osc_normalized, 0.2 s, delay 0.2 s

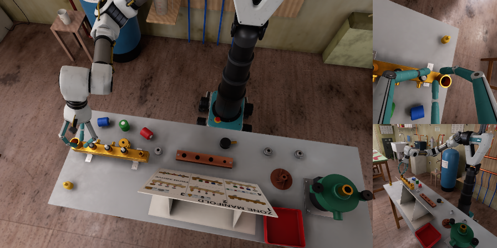R 577 -562 147, 32 -22 -92, -27 -95 13, 24, tips 0 -18 199, 16 9 199, -15 10 199. Base. Camera 825 -108 947, -44 -9 -89, -18 98 -2

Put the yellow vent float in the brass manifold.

[0.222, -0.072, -0.079, -0.066, -0.021, 0.085, 0.69, 0.000, 0.000, 0.000, 0.000, 0.000, 0.000, 0.000, 0.000, 0.000, 0.000, 0.000, 0.000]
